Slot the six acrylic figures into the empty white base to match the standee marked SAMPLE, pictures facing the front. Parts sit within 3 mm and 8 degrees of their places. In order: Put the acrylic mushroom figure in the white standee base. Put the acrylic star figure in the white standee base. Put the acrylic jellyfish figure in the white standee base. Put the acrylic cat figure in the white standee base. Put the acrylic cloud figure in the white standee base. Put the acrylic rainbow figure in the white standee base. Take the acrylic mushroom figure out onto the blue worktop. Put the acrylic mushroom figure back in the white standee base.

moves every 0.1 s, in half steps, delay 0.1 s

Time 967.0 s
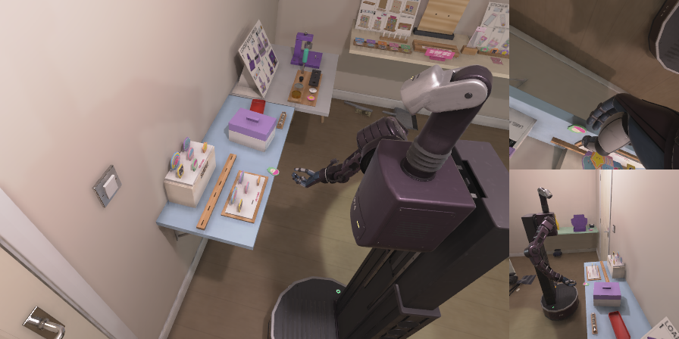C548 R551750472410490542482597485016t512525604i520553605m505554605r492534556l482533550e620669448

R471522506512490488500
R463526509514486484500
R457522510516484483500
R457514510516486483500
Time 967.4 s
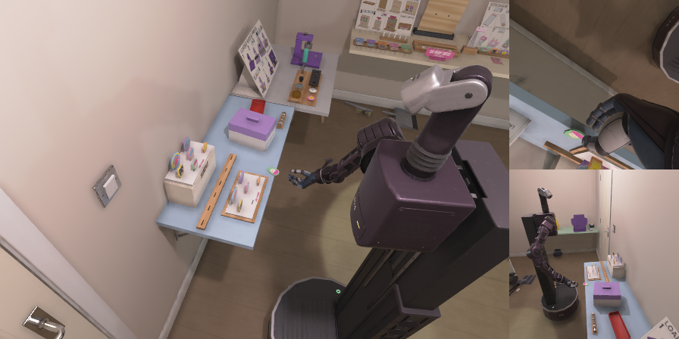C548 R546754473406493535490599491016t512525604i520553605m505554605r492534556l482533550e615673448

R463506509513490487500
R475502506508492490500
R488500503
hold
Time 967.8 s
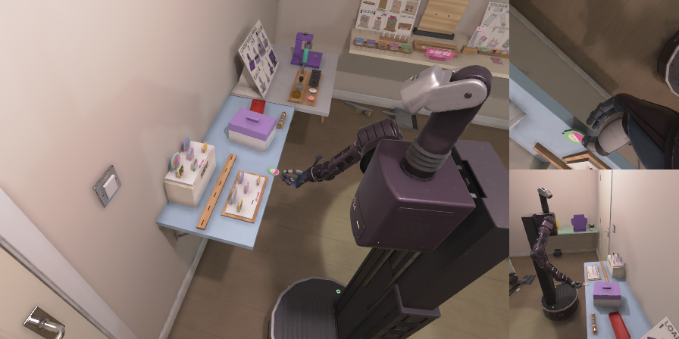C548 R539756475404499527499600499016t512525604i520553605m505554605r492534556l482533550e611675449

R498500497502500499500
hold
hold
hold
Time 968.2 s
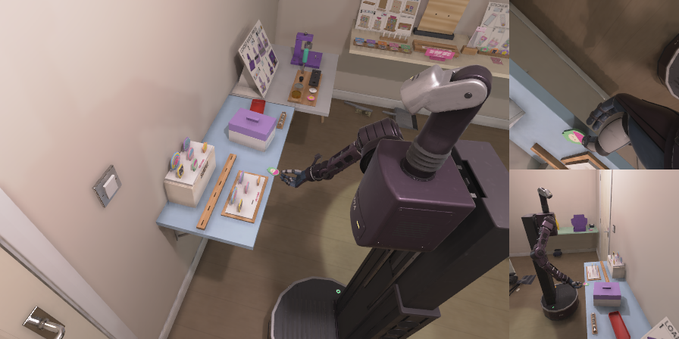C548 R539756475403500526500600500016t512525604i520553605m505554605r492534556l482533550e611675449

R496500500
R491500501
R488500500
R488500500
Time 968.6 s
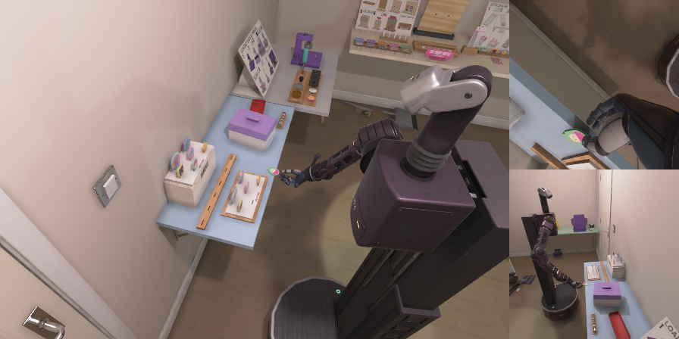C548 R538756475403500526500600500016t512525604i520553605m505554605r492534556l482533550e611675449

R487500501
R487498501
R487498501
R487498501
